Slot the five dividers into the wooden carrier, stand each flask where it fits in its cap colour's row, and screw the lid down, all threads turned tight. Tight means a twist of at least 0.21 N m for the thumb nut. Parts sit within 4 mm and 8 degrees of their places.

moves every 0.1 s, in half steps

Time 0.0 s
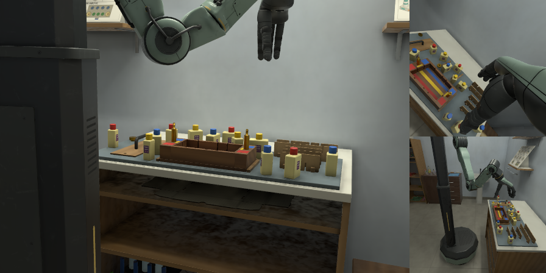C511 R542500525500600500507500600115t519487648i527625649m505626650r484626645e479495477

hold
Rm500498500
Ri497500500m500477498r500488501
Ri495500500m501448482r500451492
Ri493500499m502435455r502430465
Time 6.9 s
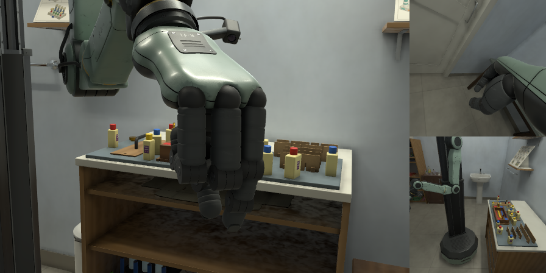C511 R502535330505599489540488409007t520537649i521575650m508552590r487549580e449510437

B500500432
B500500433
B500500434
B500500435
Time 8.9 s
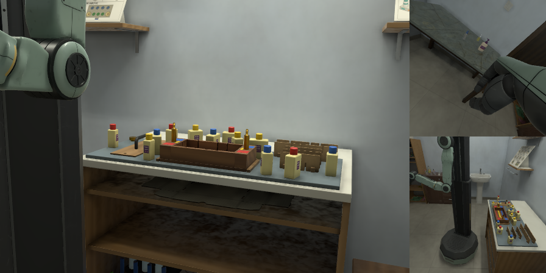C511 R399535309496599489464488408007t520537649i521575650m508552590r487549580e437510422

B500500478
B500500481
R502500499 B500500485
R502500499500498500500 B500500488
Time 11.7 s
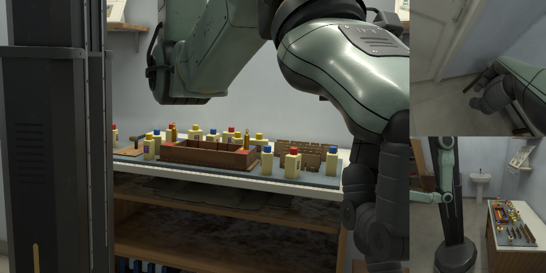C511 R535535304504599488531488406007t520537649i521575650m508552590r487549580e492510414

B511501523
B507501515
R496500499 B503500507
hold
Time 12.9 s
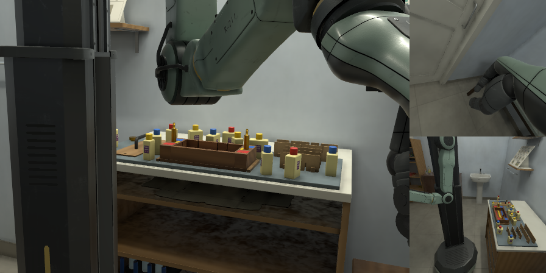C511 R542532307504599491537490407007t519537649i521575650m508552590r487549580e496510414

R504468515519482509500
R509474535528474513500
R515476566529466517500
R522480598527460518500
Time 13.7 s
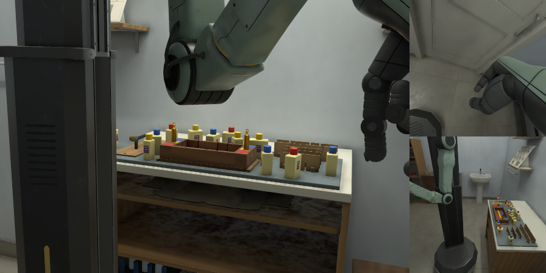C511 R548524346480597515573525437007t519537649i521575650m508552589r487549580e499509412

R523498626508472506500
R523500626505474505500
R521500627505474503500
R521502627504474501500
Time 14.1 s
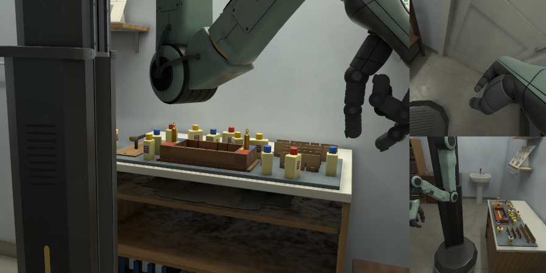C511 R553524374474596513584529453007t519537649i521575650m508552589r487549580e492510425

R520502617504478499500
R518502607504482499500
R516504599504482499500
R514504593503482497500
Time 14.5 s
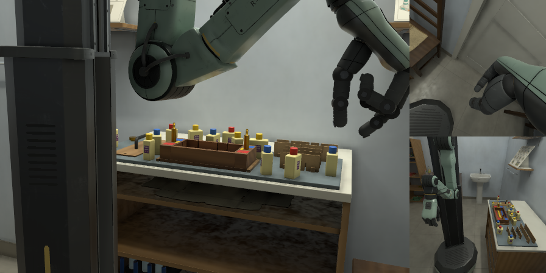C511 R557525397472596509590529467007t519537649i521575650m508552589r487549580e483510430

R516504591501484498500
R515504589502486499500
R515504587503486497500
R514504585503486497500
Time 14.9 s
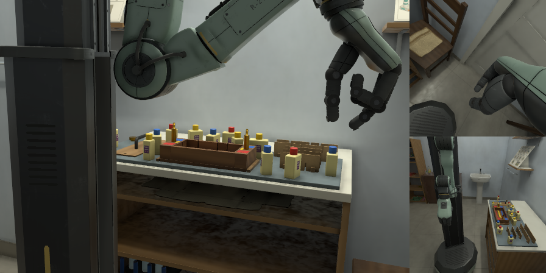C511 R560525416472596505593528477007t519537649i521575650m508552589r487549580e476509428

R512504586503486497500
R512504586503486497500
R515506587501484498500
R516506591501484498500
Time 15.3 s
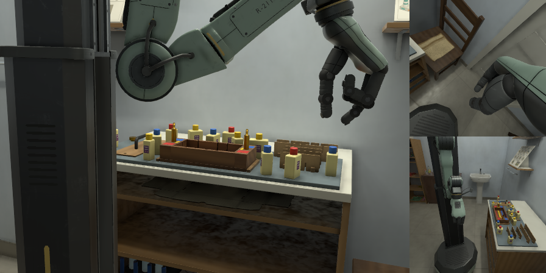C511 R563526435473596502596527488007t519537649i521575650m508552589r487549580e477509423

R516506593503486497500
R517506595503484497500
R517506603501482498500
R518508613503482497500
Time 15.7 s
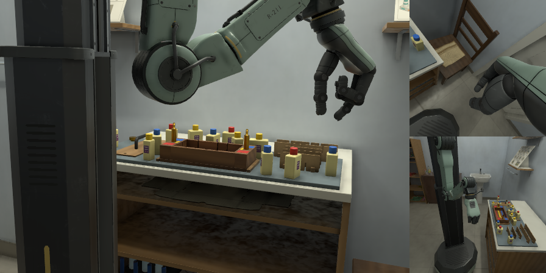C511 R567528457475597498597525500007t519537649i521575650m508552589r487549580e485510422

R520510621503480497500
R521510625503480497500
R521510627503480497500
R521512627503478497500
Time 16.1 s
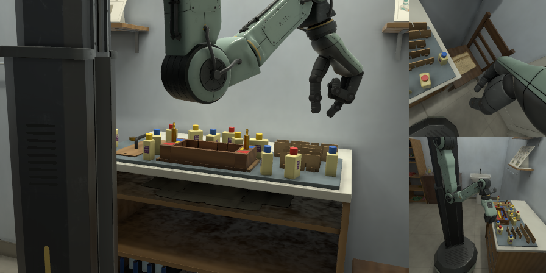C511 R572530484477597495596523516007t520537649i521575650m508552589r487549580e497510429

R521512627503478497500
R519512627503480497500
R519512627505480495500
R519514627505478495500
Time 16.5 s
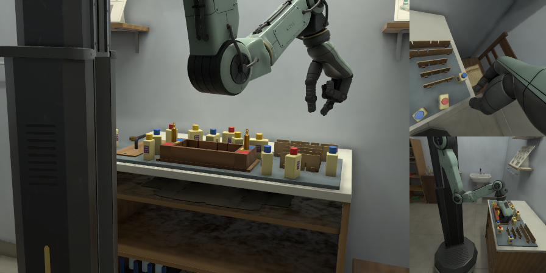C511 R576533512480598492593521531007t519537649i521575650m508552589r487549580e508508442

R521516627503478497500
R521518627503478497500
R519518627505478497500
R518520623505480497500
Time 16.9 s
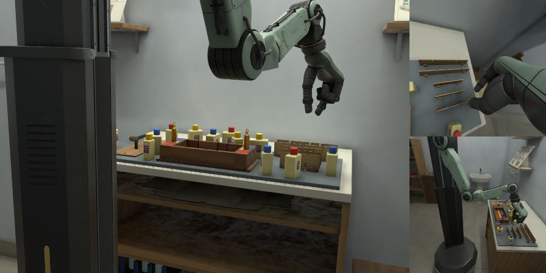C511 R581537539483598490586520546007t519537649i521575650m508552589r487549580e517501459

R519522617505480497500
R517524611505480497500
R515536595503484497500
R512550577503488497500
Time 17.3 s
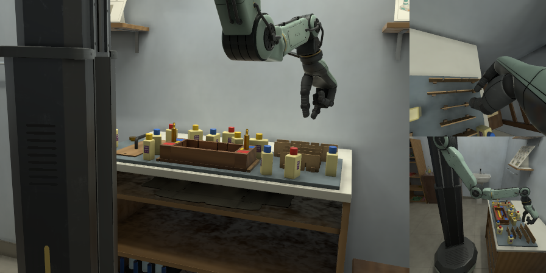C511 R584544562485598488579519558007t519537649i521575650m508552589r487549580e524492474

R509562558503490497500
R504570530
R500572508
R499560498504500499500
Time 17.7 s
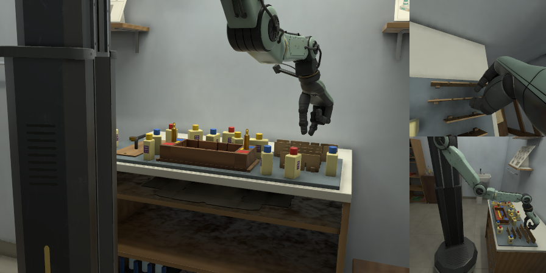C511 R585559568486598488577519561007t519537649i521575650m508552589r487549580e527486480

R499542498
R500522500
R500506500
hold
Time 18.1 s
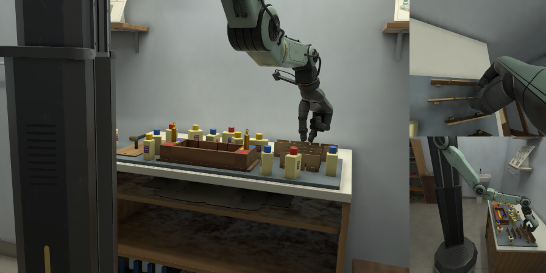C511 R586563568486598489577518561007t519537649i521575650m508552589r487549580e527486480

hold
Rt499488500i504492499
Ri504487496
Ri504487496
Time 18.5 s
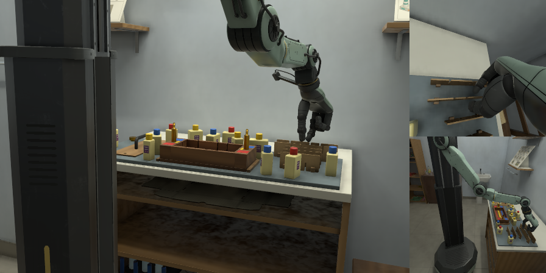C511 R586563568486598489577518561012t519527649i525565648m508552589r487549580e527487480

Rt499497500i502490496
hold
Ri501497499
hold
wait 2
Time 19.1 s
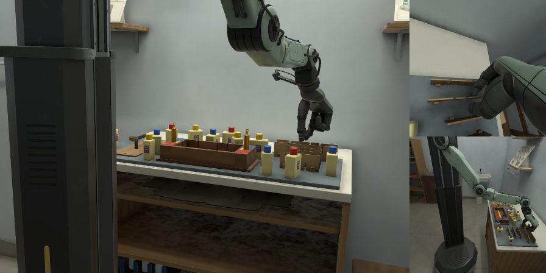C511 R586563568486598489577518561010t518526649i527558645m508552589r487549580e527487480

R502512506
R504524509t500499500
R504532507
R502536501
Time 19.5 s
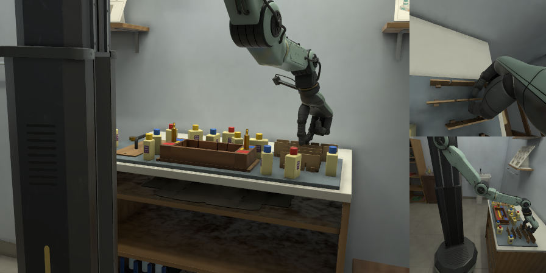C511 R586568569486598489577518561010t518525649i527558645m508552589r487549580e529484483

R499526496502498499500
R496510493
hold
hold
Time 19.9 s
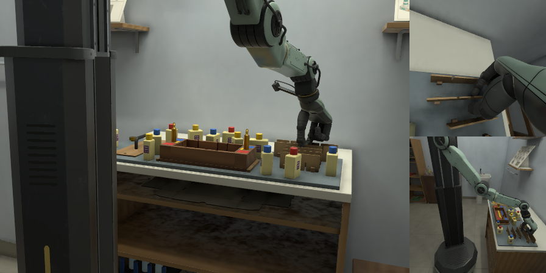C511 R586571568487599489577517562011t518525649i527558645m508552589r487549580e529484483

hold
hold
Rt499502501
Rt500508500
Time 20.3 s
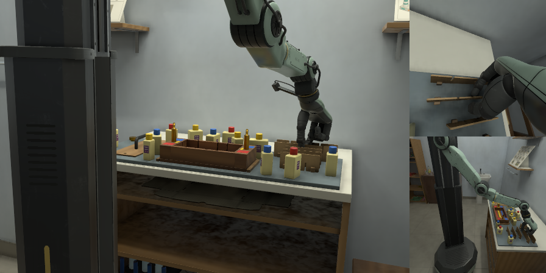C511 R586571568487599489577517562011t518525649i527558645m508552589r487549580e529484483

Rt501509499
Rt502511499
Rt501509499
Rt501508499
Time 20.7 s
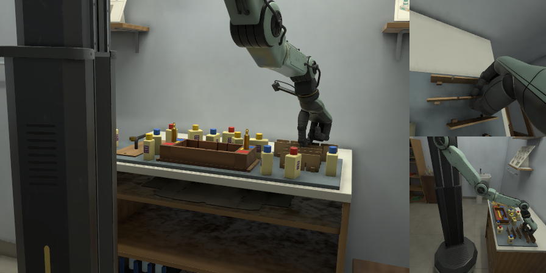C511 R586571568487599489577517562000t519537648i527558645m508552589r487549580e529484483

Rt501508499
Rt501508499
Rt501508499i500499500
Ri500497500
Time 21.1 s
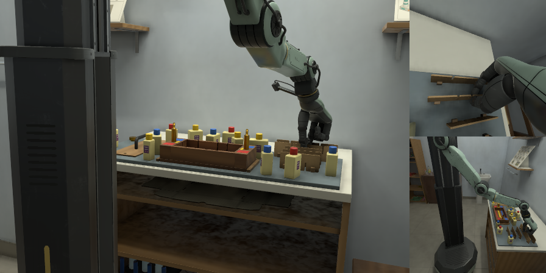C511 R586571568487599489577517562000t519542648i527559646m508552589r487549580e529484482

hold
Ri499496498
R502500499i499497498
R502490499e501488502
R502474499e501470502
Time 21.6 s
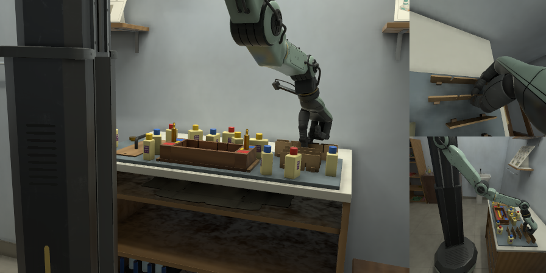C511 R586569568487599489577517562000t519542648i526559646m508552589r487549580e529483482

R500460500e501458502
R498458499e501456502
R498466499e501464502
R500484500e501482502
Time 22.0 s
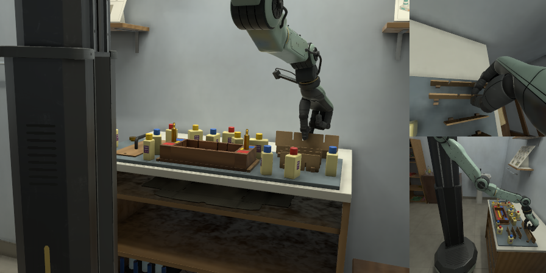C511 R586561568487599489577517562000t519542648i526559646m508552589r487549580e529474483

hold
hold
hold
hold
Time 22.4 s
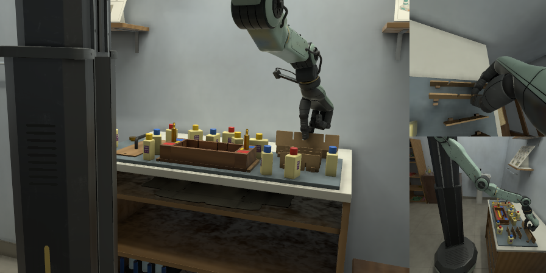C511 R586561568487599489577517562000t519542648i526559646m508552589r487549580e529474483

R499474498
R496448499500498500500
R481440497500484500500
R463444493498466501500
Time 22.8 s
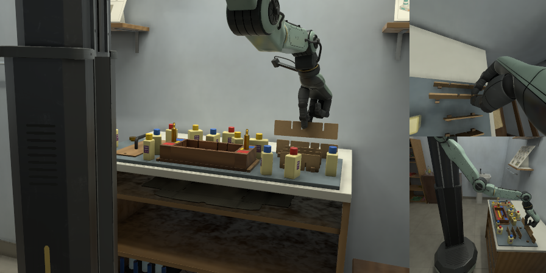C511 R583551568488599488571517568000t519543648i526559646m508552589r487549580e527478479

R449454489498454501500
R441464489500446500500
R437476488499442502500
R435480488499442502500
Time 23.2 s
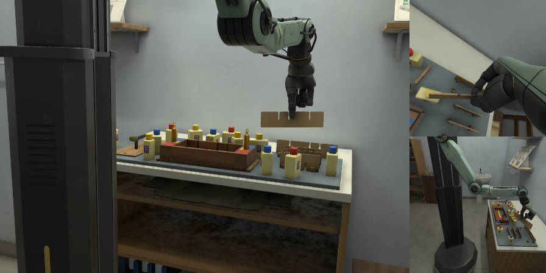C511 R570544565494599484538517591000t519543648i526559646m508552589r487549580e522484472

R435484488499442502500
R434488486499442502500
R434488486501442502500
R434490486499442502500
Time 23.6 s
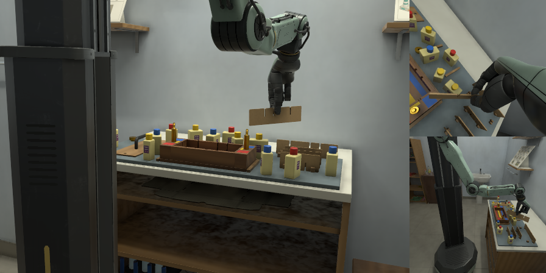C511 R556541562502599483496517598000t519543648i526559646m508552589r487549580e518487468

R434492486499442502500
R435494488499442502500
R434498486499442502500
R434498486499442502500
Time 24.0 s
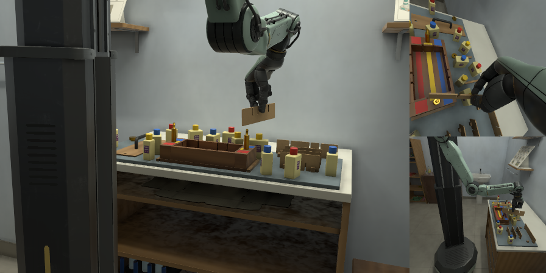C511 R542540559509598485454518587000t519543648i526559646m508552589r487549580e516488468

R436498486498442501500
R438500485500442500500
R436502486501442502500
R440504485499442502500
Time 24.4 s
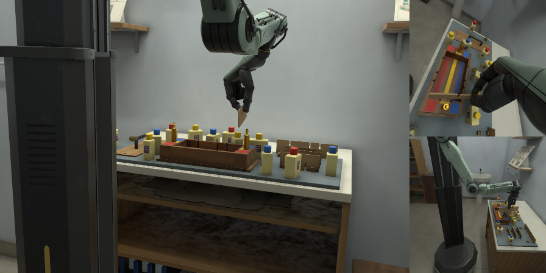C511 R528540556515598490421518559000t519543648i526559646m508552589r487549580e513488470

R443504486499442502500
R445506488498442501500
R447508489498442501500
R449510489499442502500
